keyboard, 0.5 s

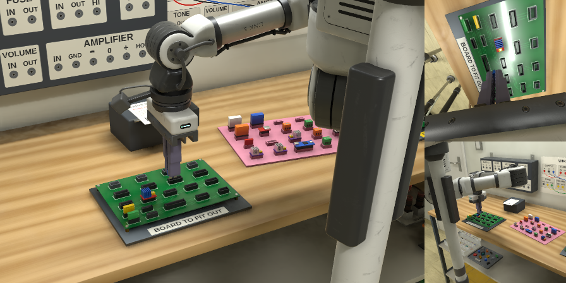R -61 542 923, 0 100 1, -45 0 89, 4. Base. Camera 628, 1 47 88, 100 -2 0

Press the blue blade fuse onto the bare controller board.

> a30 f17 s47 q2 x4
